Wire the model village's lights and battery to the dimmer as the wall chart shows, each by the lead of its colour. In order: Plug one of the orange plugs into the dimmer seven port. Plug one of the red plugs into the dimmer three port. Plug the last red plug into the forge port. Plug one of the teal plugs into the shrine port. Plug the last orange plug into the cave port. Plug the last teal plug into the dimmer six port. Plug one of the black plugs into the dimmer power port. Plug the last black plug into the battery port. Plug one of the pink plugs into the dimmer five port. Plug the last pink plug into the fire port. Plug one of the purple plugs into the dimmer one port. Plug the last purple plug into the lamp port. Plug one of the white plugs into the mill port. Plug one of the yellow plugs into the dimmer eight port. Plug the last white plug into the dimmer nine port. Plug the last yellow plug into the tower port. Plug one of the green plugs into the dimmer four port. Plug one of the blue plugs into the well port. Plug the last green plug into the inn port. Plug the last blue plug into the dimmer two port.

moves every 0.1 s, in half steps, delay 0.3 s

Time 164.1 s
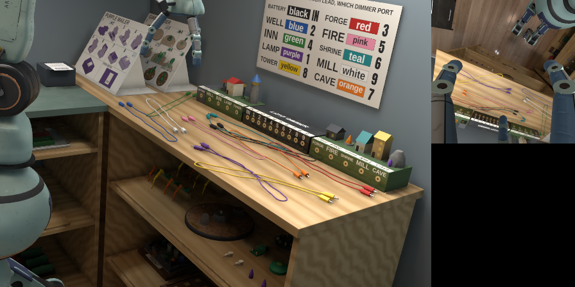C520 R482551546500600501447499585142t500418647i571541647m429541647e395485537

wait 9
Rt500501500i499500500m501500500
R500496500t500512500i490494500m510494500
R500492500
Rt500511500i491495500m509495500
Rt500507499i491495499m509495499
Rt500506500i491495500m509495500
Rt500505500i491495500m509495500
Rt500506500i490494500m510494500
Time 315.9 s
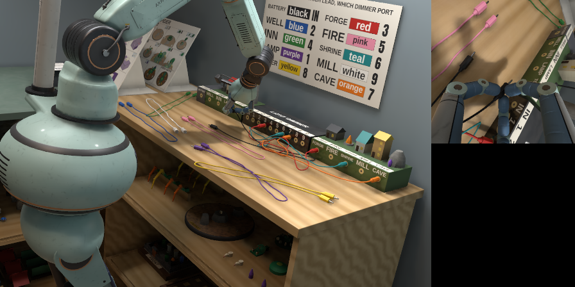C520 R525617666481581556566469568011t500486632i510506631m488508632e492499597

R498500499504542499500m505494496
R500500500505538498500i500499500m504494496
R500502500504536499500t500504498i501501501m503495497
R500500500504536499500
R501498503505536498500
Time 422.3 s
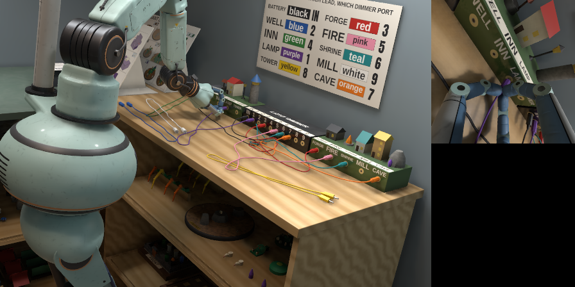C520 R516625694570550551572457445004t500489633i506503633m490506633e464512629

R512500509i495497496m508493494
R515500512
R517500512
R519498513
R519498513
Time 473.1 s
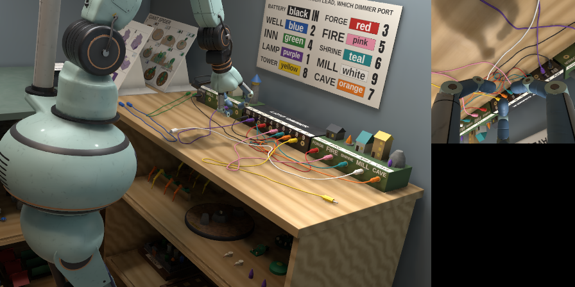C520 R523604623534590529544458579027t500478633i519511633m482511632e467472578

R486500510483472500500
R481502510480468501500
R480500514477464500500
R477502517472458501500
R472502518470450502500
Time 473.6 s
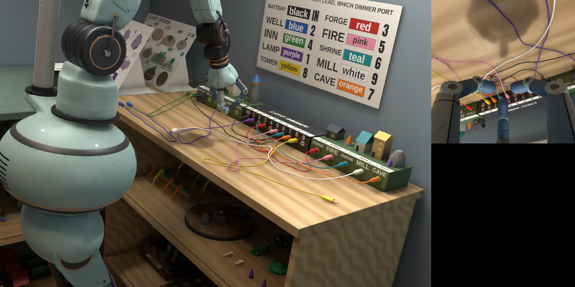C520 R520604625530593522524471593027t500478633i519511633m482511632e466472580

R470502519466444505500
R468502523465444509500
R466504524465446513500
R463506525466446517500
R463508525468446523500
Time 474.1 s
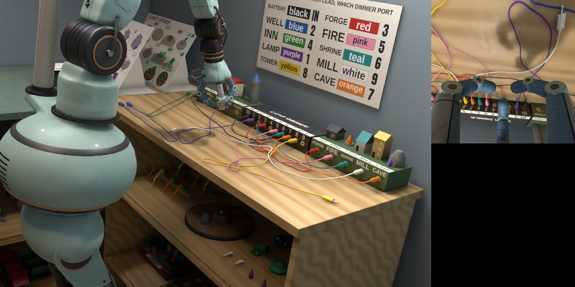C520 R512605629522597507478498598027t500478633i519511633m482511632e464473585

R463508525469446527500
R463508525471448532500
R463510525474450535500
R463512525477452539500
R463514525480452544500
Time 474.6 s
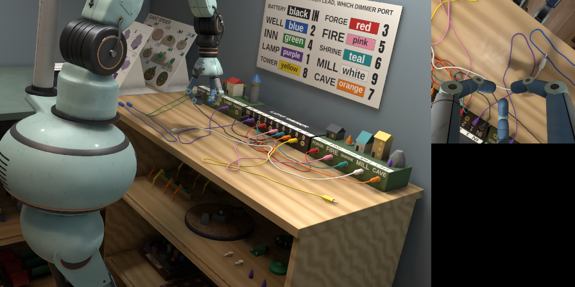C520 R501606635507598483432517571027t500478633i519511633m482511632e465479596

R465514526483454547500
R466516524485458546500
R470524517491464543500
R477532511493474536500
R484546503496484522500
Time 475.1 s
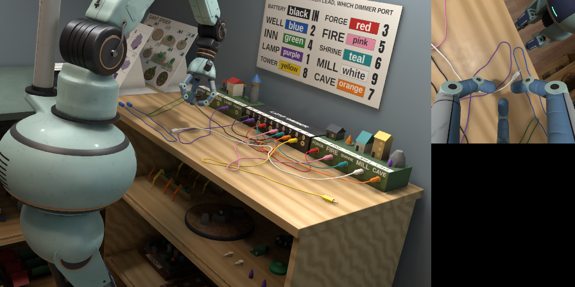C520 R490609641483591461405495530027t500478633i519511633m482511632e470492610

R491556497
R494548494
R498532495
R499516497
hold
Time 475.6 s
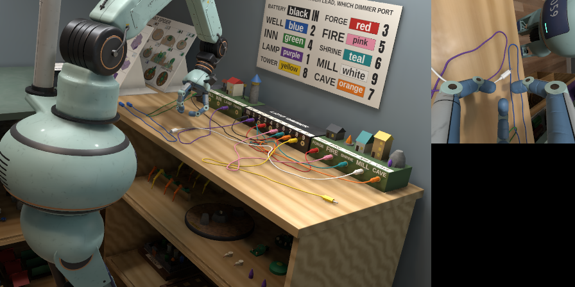C520 R484618643470582451405471510027t500478633i519511633m482511632e474506620

hold
hold
R486504484500502500500
R473510469500504500500
R466514464502506501500
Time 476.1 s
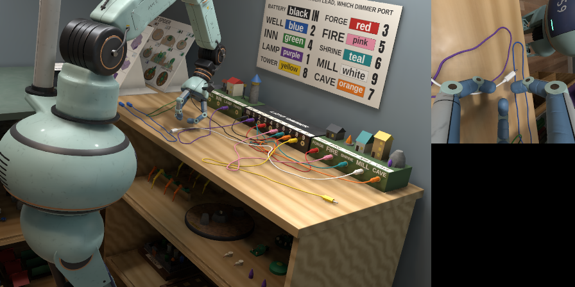C520 R484624642470582451405472511027t500478633i519511633m482511632e475508621

R467518467502506501500
R478520477
R486520493
R485514507
R481506512
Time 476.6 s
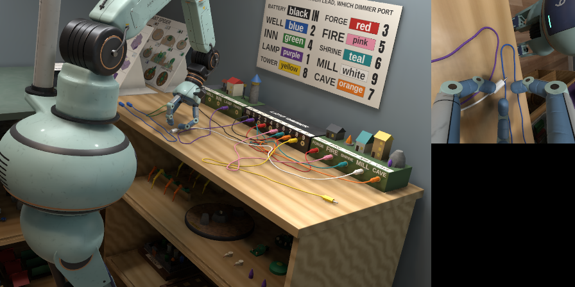C520 R477627635468582453405471514027t500478633i519511633m482511632e473504619

R490504511
R500506506
R508508503
R512508502
hold
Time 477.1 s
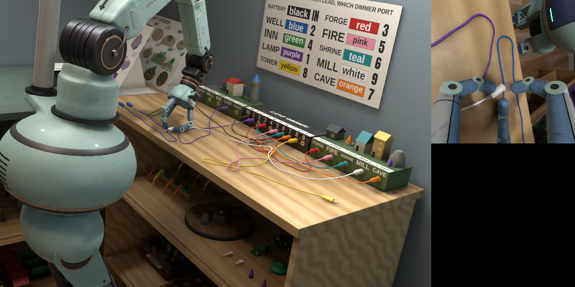C520 R473630636468582453405471514027t500479632i519511633m482511632e472506621

Rt500497502
Rt500496502
Rt500495503m499499501
R504506501499502502500t500494503
R504506501499510502500
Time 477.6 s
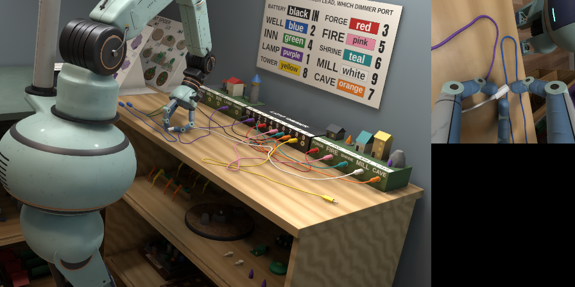C520 R475631637468582453405472514025t500482631i519511633m482511632e473507621

R504506501499518502500t500493503
R504506501499522502500m498499500
R503506499499522502500t500502502i496497500m503496500
R503506497t500504501m504497500
R501506496499506502500i496497500
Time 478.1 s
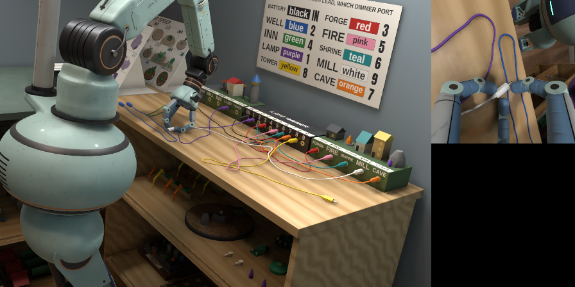C520 R475631637464582456407472523025t500480632i519511633m482511633e474507621

Rt500504500i496497500m504497500
Rt500504501i496497500m504497500
Ri496498500m504497500
Rt500498500i495498500m499500500
Rt500501499i497499498m503498498
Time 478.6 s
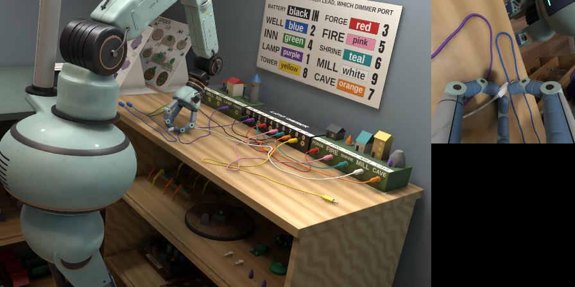C520 R475631637461582459409472531015t500485632i514508633m487508633e476507619

Rt500504497i494497496m506496496
hold
hold
R498496499t500505498i496498498m506495496
R498488499t500505497i496498498m507495495
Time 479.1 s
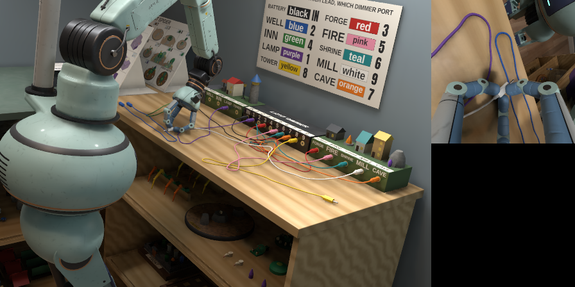C520 R475631637460582459409472531011t500486632i511506631m488508633e476507619

R498478499t500504498i498499500m506495496
R500472500m505496497
R500472500i500500501m505496496
R500476500
R500486500
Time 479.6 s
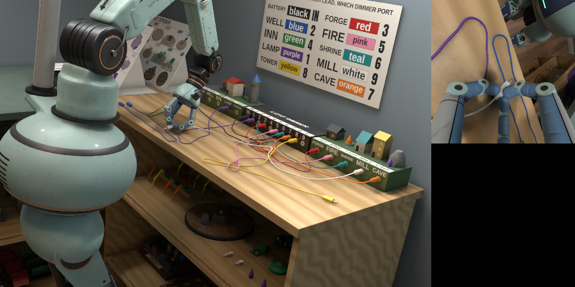C520 R475627637460582459409471531008t500486633i507504629m489508633e475505618

R500496500
hold
hold
hold
hold
Ri499500500m503495497
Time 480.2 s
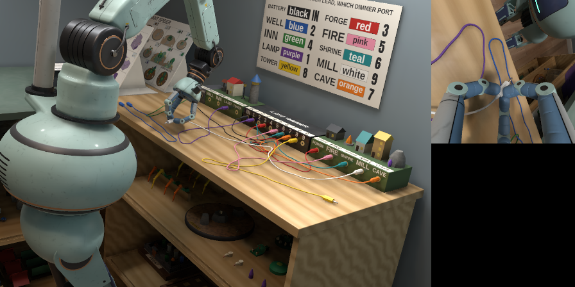C520 R475623637460582459409471531008t500486633i507504630m490508633e474502617

hold
hold
hold
hold
R503486499
R508470496
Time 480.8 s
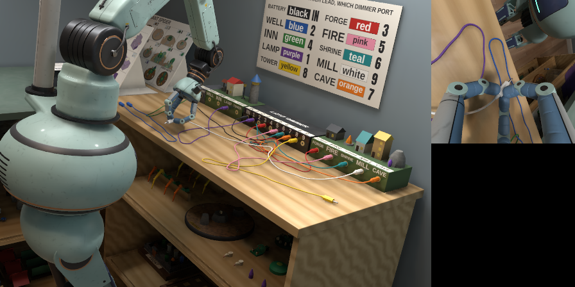C520 R475623637460582459409471531008t500486633i507504630m489508633e474502617

R515452493501500498500
R522440491499504491500
R530444488498512476500
R535456485500518460500
R540464483502526448500i499499499m505494496
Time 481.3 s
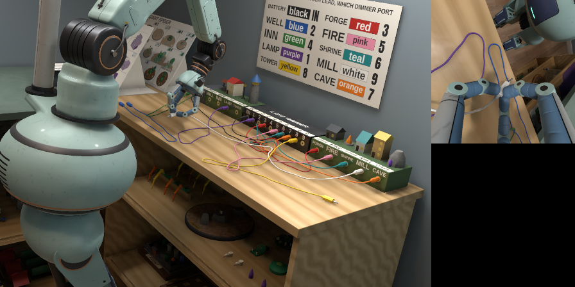C520 R477615636461583459409473531008t500486633i507504630m489508633e474498614

R545468482505532444500t500505497i498499499
R548474479510536444500m506494495
R548476479515538446500
R551478478520540450500
R552482479525542454500
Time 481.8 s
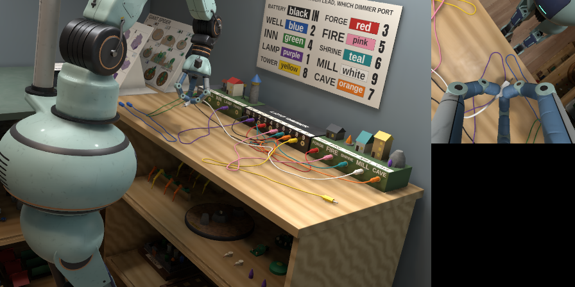C520 R489605632490594467415509552007t500486633i507504629m489508633e466483602

R553486477530546460500
R553488477534548465500
R551492476537550473500
R551496478539552480500
R547498481539554486500
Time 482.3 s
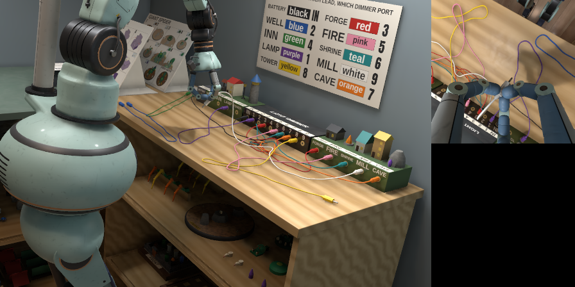C520 R503600627519597485447524581007t500486633i506504629m489508633e460473589

R542498483537556492500
R540500483537556498500t500505496m505493495
R538502484535554502500
R531504486531548503500
R526504488526540503500
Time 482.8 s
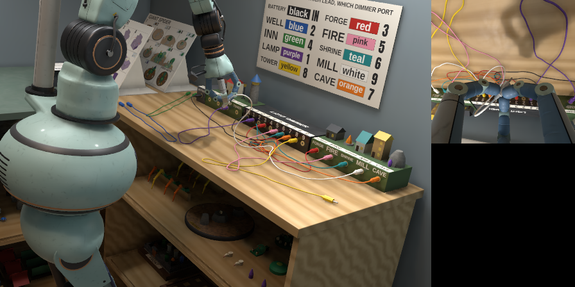C520 R518599622533594506502493600007t500486633i506504629m489508633e460470580

R522504491522534504500
R520502492518528502500
R519502494518526502500t500504497i501501501m503494496
R517504494518526502500
R518504492518528504500
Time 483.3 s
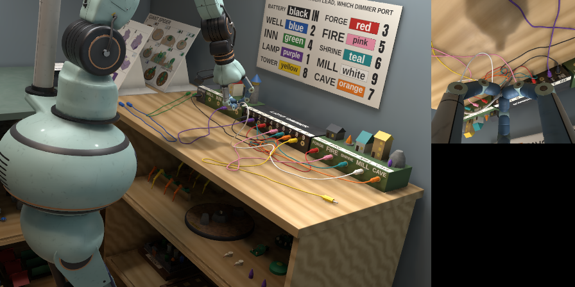C520 R526600619535592517541469586007t500486633i506504629m489508633e464470577

R518504492518528504500
R517504494518526504500
R518504492518526504500
R520506492519526505500
R520506492519526507500
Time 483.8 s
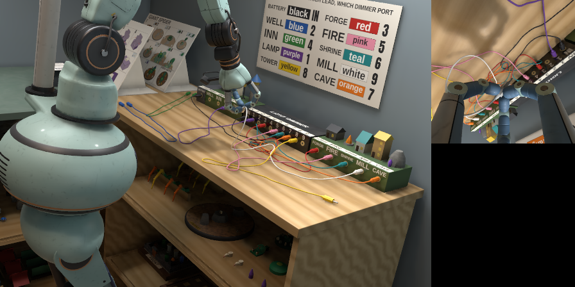C520 R531601617537590523562458566008t500486633i507504629m489508633e467471576

R520506492519526507500
R520506492521528508500
R528510489528536510500
R533512486534544512500
R537516486537548516500t500505497i499499500m504493496
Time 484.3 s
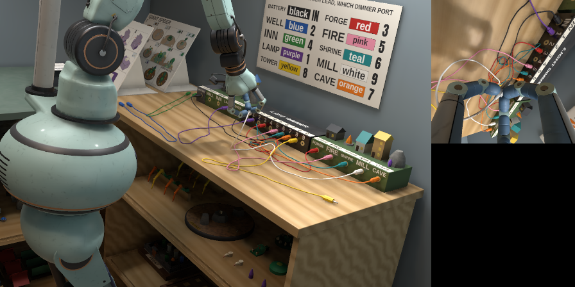C520 R536603616539587529578452540008t500486633i507504629m489508633e471473575

R540520485541550517500
R542524483543550518500i498498499m505493495
R545526482544548520500
R548530479547544523500
R551536478548538526500t500506496
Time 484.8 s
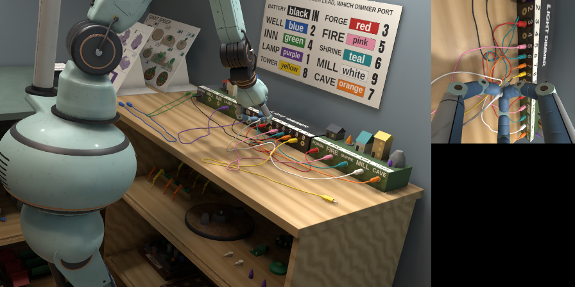C520 R545608612542581540591459488008t500486633i507504630m489508633e480478573

R552538485544530525500
R551536493537524522500
R547532506523514513500
R542530519511506506500
R541526528
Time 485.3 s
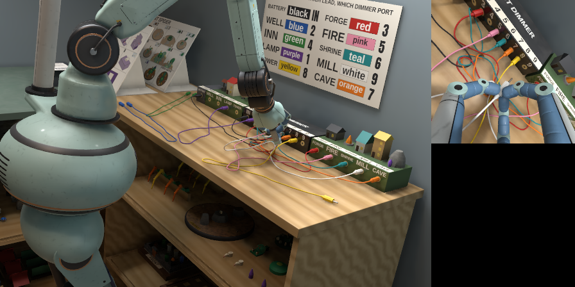C520 R559617608542571557584495446007t500486633i506503629m489508633e497490568

R537524526
R530518522
R521512514
R510506508t500504497i501501501m503494497
hold
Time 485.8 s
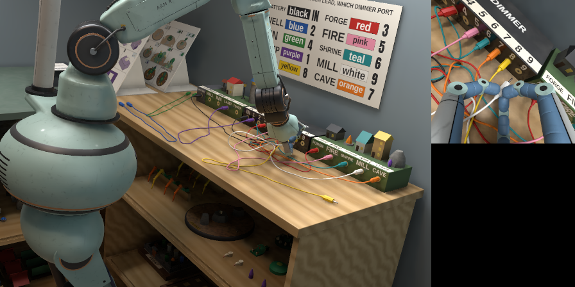C520 R570624614541568561581503442007t500486633i506503629m489508633e506502569

hold
Rt500505497
hold
R506500502501498498500
R513500505
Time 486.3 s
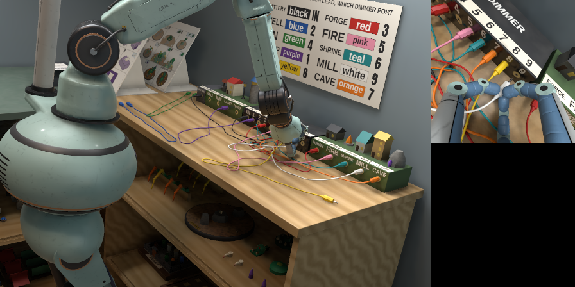C520 R572625615541568561581503442008t500486633i507504630m489508633e508504570

R515500505503498499500
R511500506
R507500505500500500500
R505500504501500498500
R501500503505504491500
R500498500510508484500t500503498i502501501m502496498
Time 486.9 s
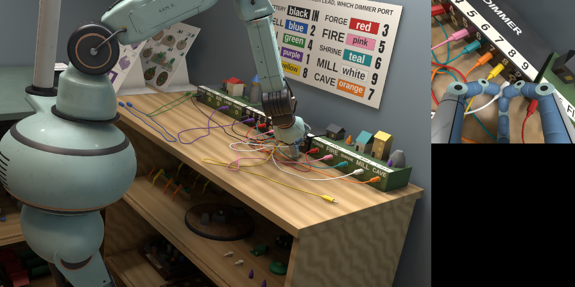C520 R575625616541567562582503443008t500486633i507504630m489508633e509506570

R500496500513510481500i501501501
R500498500513510481500
R500500500513508481500
R503500499511508481500
R503498499507506488500
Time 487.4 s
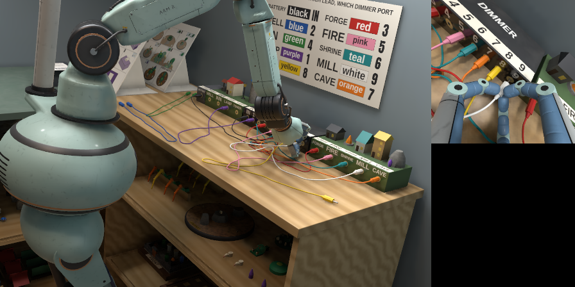C520 R575625617548561563580499440009t500486633i508505630m488507634e509507571

Ri500499500m504496497
Rm504497497
hold
Rm504496497
Rt500504497i499500499
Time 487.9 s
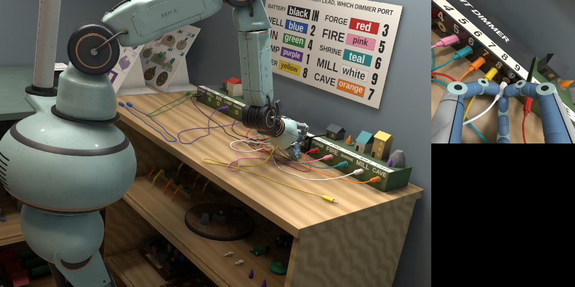C520 R576624617560547565575494434010t500486633i508505631m488507634e511511572

hold
R502500501
R503500503m504496497
R505500504m505495496
R507502505t500505497i498499499m506495495
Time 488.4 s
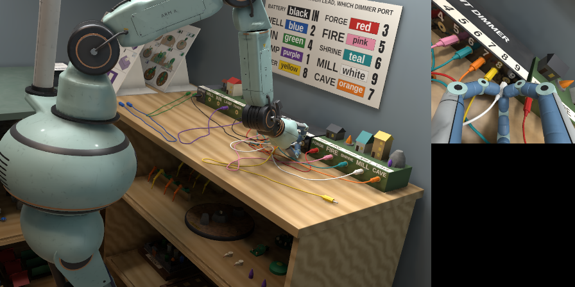C520 R576624617560547565575494434009t500486633i508504630m488508634e511511572

R507502505m507494495
R507500505t500506497i497498498m507494495
Ri497498498m508493494
Rt500507496i496498497m509493493
hold
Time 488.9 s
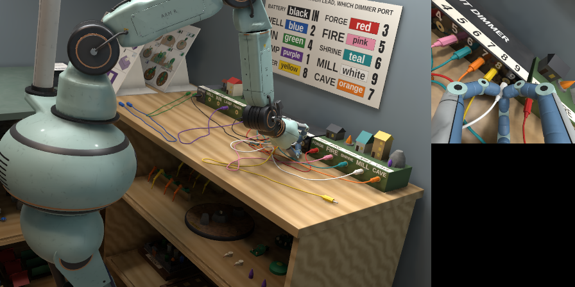C520 R576624617560547565575494434007t500486632i507504630m489508633e511511572

hold
Rt500508495i495497496m511492492
hold
R505500504
R507500505
R507500505
R505502504
hold
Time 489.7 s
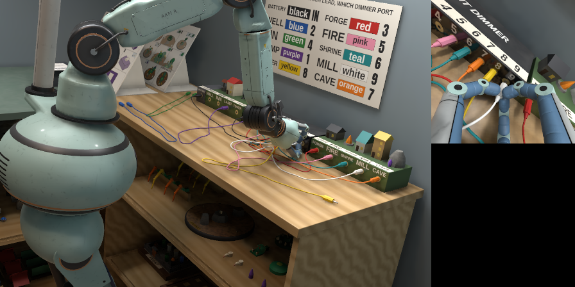C520 R577624617560547565575494434007t500486632i506504629m489508633e512511572

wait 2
R502500501i495497497
R500500500t500506497i498499499m508494494
Rt500501499i504502502m501497497
Rt500498501i508504504m497500500
Rt500497500i509505504m496500499
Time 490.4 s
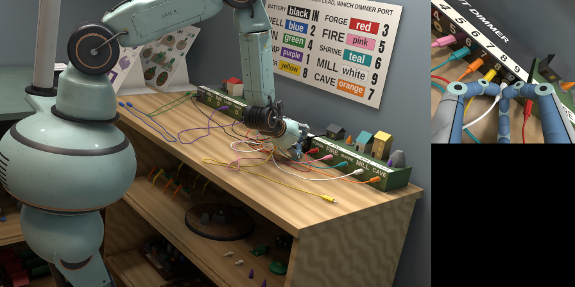C520 R577624618560547565575494435007t500486632i506504629m489508633e512512572

Rm496500500
Rt500498500i503502501
R498500499m499500500
R491500495
R486500491t500499501m501500500
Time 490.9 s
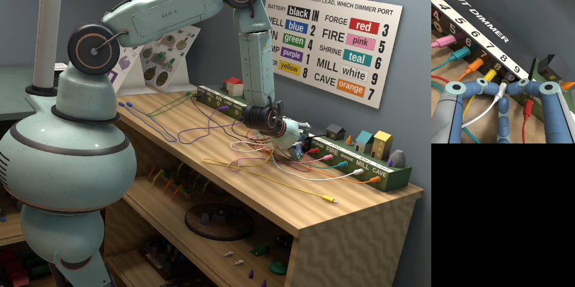C520 R577624618560547565575494434016t500484632i514508632m486508632e512512572

R488502491503496499500t500500501
R491504497503492499500t500501500
hold
R498500499
hold
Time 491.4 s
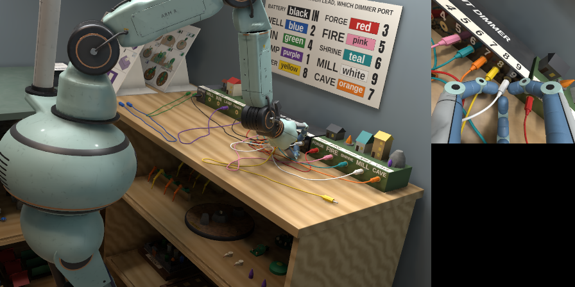C520 R575624616559546566576494435018t500482633i514508632m486508632e512512571

Rt500505500i496498500m504498500
hold
Rt500505500i496497500m504497500
Rt500505500i496497500m504497500
Rt500505500i496497500m504497500
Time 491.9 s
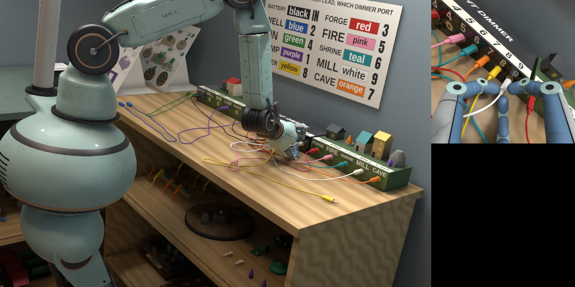C520 R574625616558546567577494437014t500486633i513508633m487508632e512512571

Rt500505500i496498500m504498500
Rt500499500i495498500m500500499
Rt500502498i498499499m503498498
Rt500505496i495497496m506496496
Rt500508495i493496494m509495494
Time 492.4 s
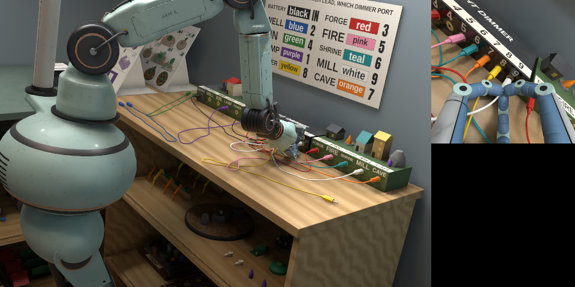C520 R574625616558546567577494437004t500491634i508505633m491506634e512512570

R505500504i494497495
R510500508t500506496i496498497m507495495
R516500510501500498500
R517500512t500507496i495497497m508494494
R517500512i495497497m509494494
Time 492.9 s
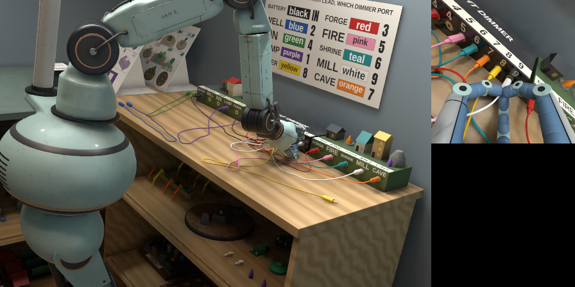C520 R574625616558546567577494437001t500491633i505503631m491506633e512512571

R515500512
hold
R514500509
hold
hold
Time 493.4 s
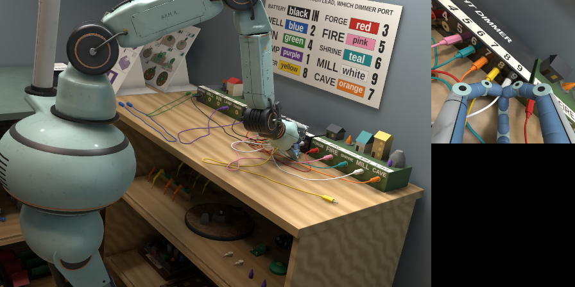C520 R575625617558546567577494437001t500491633i505503631m491506633e512513571

R507500505
R500500500
Rt500503497i500500498m505497496
Rt500494499i508504500m497501498
Rt500488501i513507501m491504499
Rt500487501i512507502m490505500
Rt500489500
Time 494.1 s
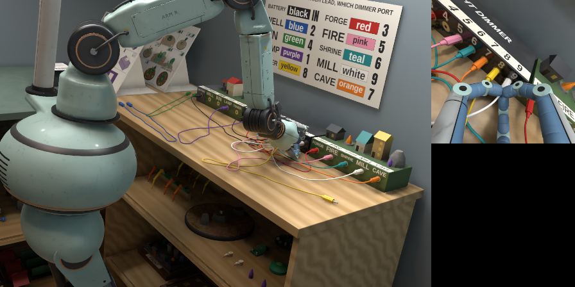C520 R575625617558546567577494437001t500491633i505503631m491506633e512512571

Rt500493499i504502501
hold
R498502499m498501500
R497502497t500499500
R493500495
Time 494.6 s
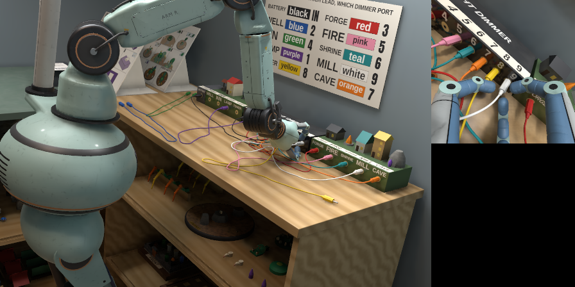C520 R576625617558546567577494437026t500478633i517510632m483510632e512512571

R484498490t500501500m497500500
R481494487t500502500
R489494490t500503500
Rm500500501
Rm501500500
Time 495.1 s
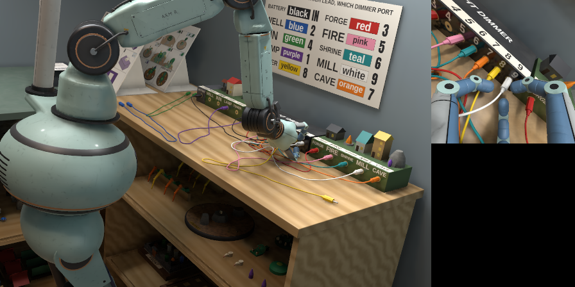C520 R574624616558546567577494437029t500475632i518510633m481511632e512512571

hold
R498498499
R488490491
R479480482
R469466468499502502500
R465456451497508503500
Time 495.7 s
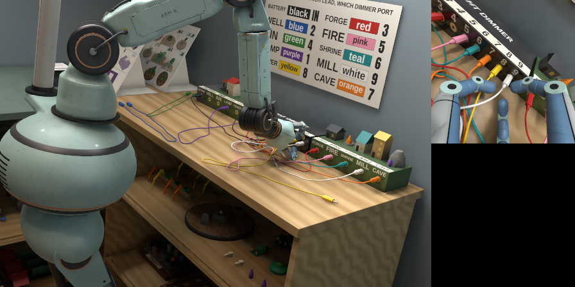C520 R572624615558546567577494437028t500478632i518510633m481511633e512511570

R477456430492524510500
R495464413486538516500
R511474400482550521500
R520480392479556522500
R522488393478558524500
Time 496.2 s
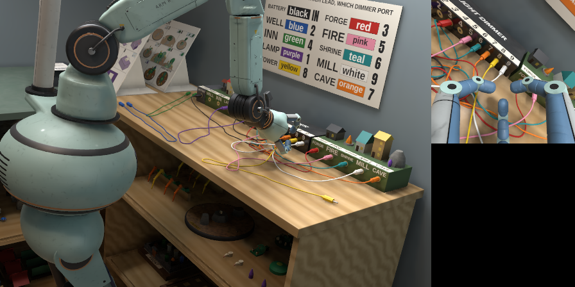C520 R566615603562550561572495431027t500478632i518510633m481511632e505498564

R522494397479556522500
R520500409480550520500
R517504423483544517500
R514506437486538514500
R513506447489530513500
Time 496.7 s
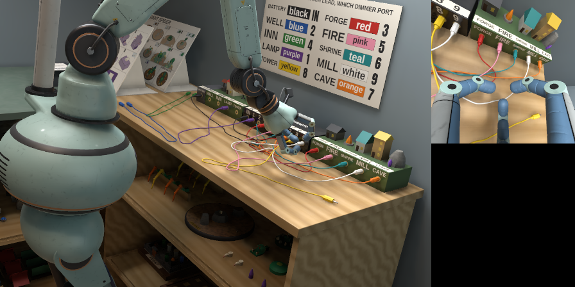C520 R570610574570570517533491406027t500478632i518510633m481511632e494486562

R511508453490526511500
R509510457490524509500
R508510460491522507500
R508510460491522507500
R511512459490524509500
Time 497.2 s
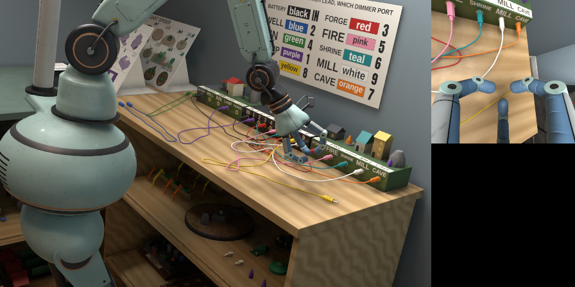C520 R574612556560579488504482402027t500478632i518510633m481511632e494486562

R511518459492522510500
R509530465495518509500
R510538472496512505500
R510536484497506501500
R507528492
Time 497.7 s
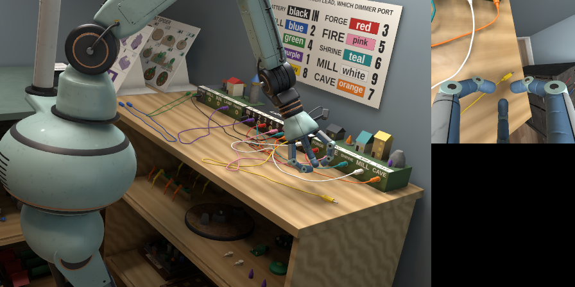C520 R576616545550582470486474404027t500478632i518510633m481511632e498490561

R503516497
hold
hold
R513506492497506501500
R526516482497510501500
